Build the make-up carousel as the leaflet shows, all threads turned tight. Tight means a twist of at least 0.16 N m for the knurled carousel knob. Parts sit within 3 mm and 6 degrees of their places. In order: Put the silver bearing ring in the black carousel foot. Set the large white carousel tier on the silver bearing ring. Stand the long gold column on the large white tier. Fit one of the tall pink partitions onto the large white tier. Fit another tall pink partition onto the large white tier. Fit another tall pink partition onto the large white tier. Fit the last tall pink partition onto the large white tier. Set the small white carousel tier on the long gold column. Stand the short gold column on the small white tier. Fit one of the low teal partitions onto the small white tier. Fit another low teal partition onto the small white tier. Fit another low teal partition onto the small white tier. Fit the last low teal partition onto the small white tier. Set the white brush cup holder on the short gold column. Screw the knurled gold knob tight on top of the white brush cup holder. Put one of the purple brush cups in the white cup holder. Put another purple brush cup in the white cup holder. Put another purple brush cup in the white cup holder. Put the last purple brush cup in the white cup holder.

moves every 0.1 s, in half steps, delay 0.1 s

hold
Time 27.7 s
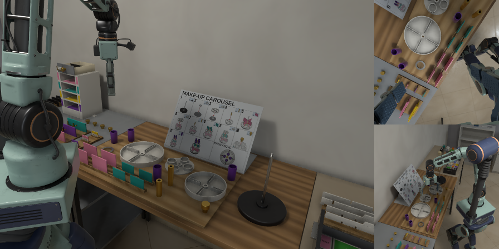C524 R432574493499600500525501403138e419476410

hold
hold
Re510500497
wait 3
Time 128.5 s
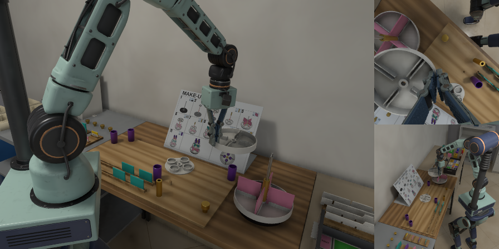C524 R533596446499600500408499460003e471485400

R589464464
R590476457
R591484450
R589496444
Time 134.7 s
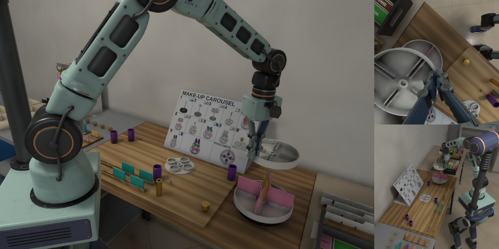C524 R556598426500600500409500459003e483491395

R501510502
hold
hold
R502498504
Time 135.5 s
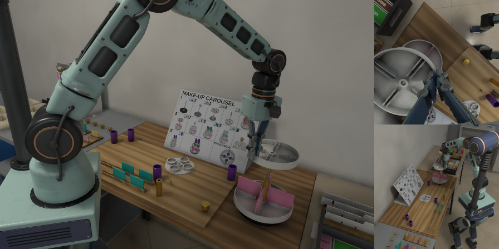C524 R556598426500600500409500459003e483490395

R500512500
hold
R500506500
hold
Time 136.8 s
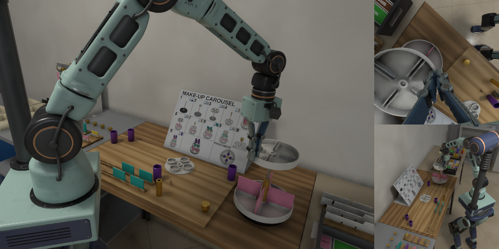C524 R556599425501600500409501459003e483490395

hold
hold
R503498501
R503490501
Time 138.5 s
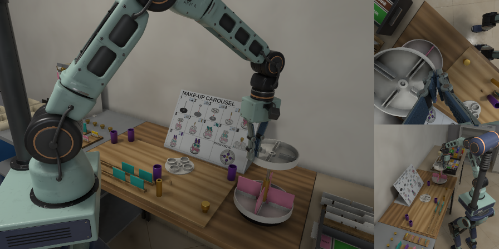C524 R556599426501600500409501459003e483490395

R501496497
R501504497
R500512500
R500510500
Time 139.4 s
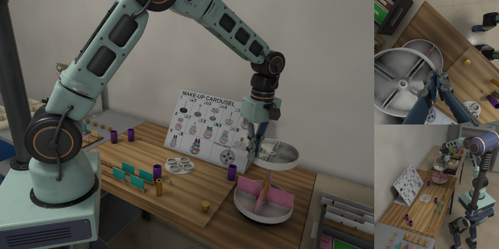C524 R556599425501600501409502459003e483490395

R501492502
R502496504
R502506504
R502512504
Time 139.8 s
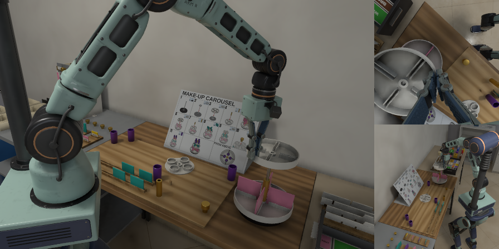C524 R556599426500600500409500459003e483491395

hold
hold
hold
R504498503
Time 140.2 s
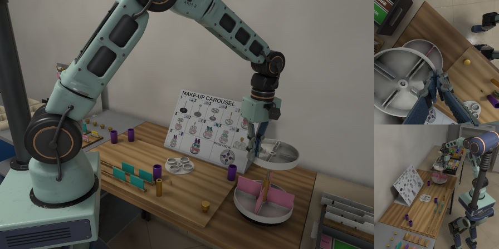C524 R556599426501600501409501459003e483490395

R501492502
R501492502
R498496501
R496504502
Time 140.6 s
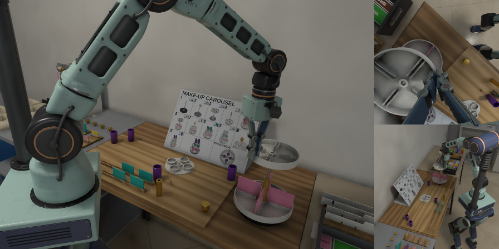C524 R556599426500600500409500459003e483490395

R498510501
R498510501
hold
hold
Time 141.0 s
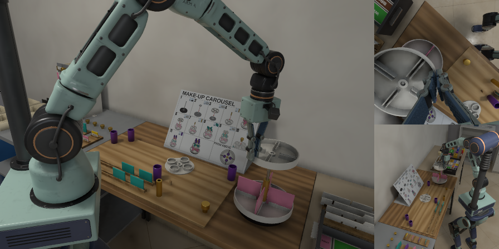C524 R556600426502600501409502459003e483490395

hold
R501496502
R500490500
hold
R501496497
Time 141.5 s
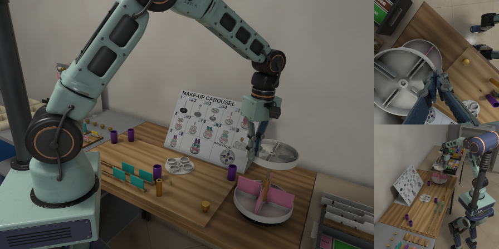C524 R556598426500600500409500459003e483490395

R501500497
R501504497
R499508498
R500510500
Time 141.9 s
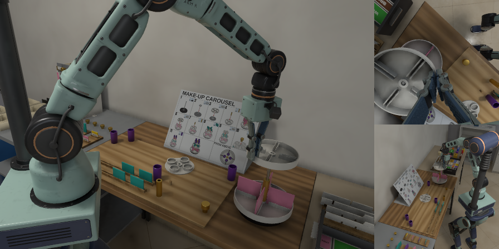C524 R556599425501600501409501459003e483490395

hold
hold
hold
R500518500
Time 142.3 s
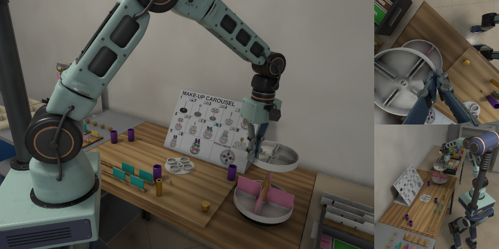C524 R556600425500600500409500459003e484491395

R500540500
R500560500
R498566501
R498564501
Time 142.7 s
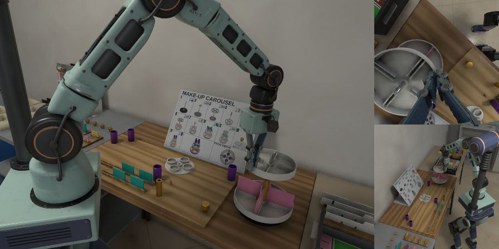C524 R556612425500600500409500459003e488494397

R500556500
R500540500
R500522500
R498510501
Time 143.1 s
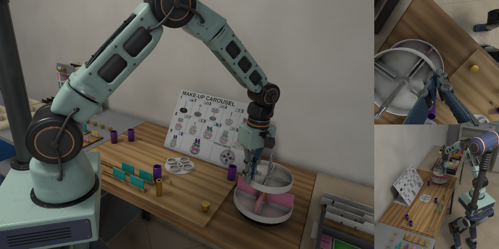C524 R556621425500600501409501459003e492498398

hold
hold
R500502500498500501536
hold
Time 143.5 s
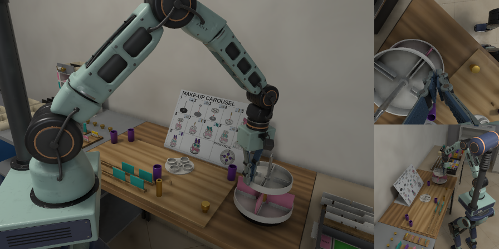C524 R556622425501600500409501459003e492498399

hold
hold
hold
hold
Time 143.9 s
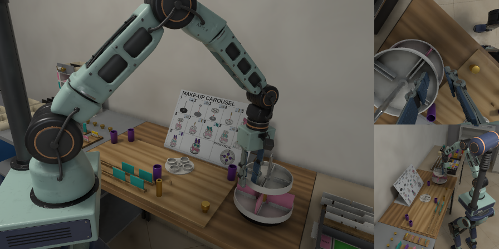C524 R556622425501600500409501459042e492498399

R500496500
R498478501
R493462503500496500500e484482485
R470458508500488500500e470472483
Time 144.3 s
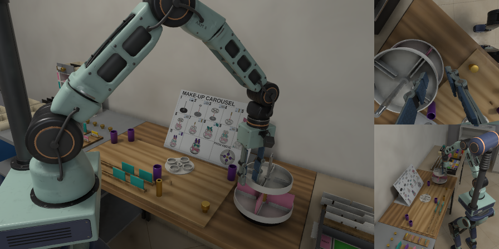C524 R555617426501600500409501458042e490496397

R447464514501482502500
R424482526501474502500
R408500531500470500500
R404514535500468500500
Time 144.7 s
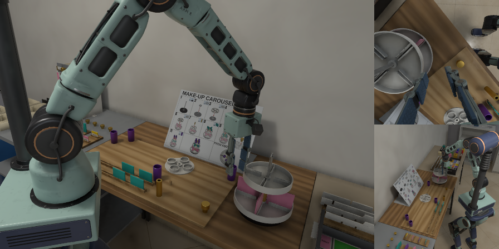C524 R540613430501600500418501442042e480489396

R403518538499468503500
R403522538499468503500
R405524537500468500500
R405522537501470502500
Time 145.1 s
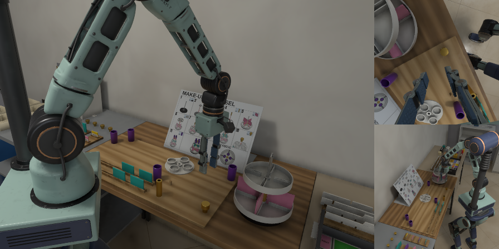C524 R519618438501600500435501424042e472485398

R404522535499468503500
R403522538501468502500
R404522535501470502500
R407522524500468500500
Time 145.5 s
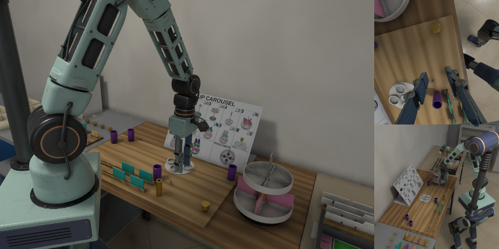C524 R497623445500600500454500411042e466483402

R412522511500468500500
R432518493501474502500
R460512477499484503500
R484506481499492503500
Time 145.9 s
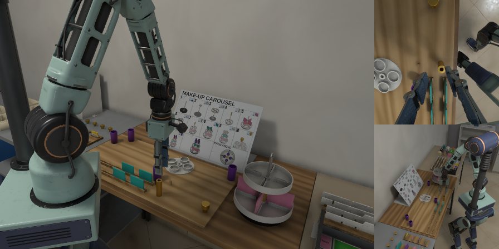C524 R483627444501600500472500404042e462482403

hold
R500500500
hold
R500502500
R502516499
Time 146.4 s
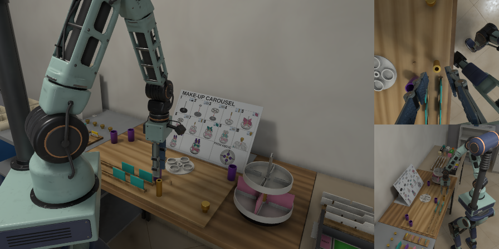C524 R482627443500600500473500404042e462482403

R502532499
R500546500
R500552500
R500544500
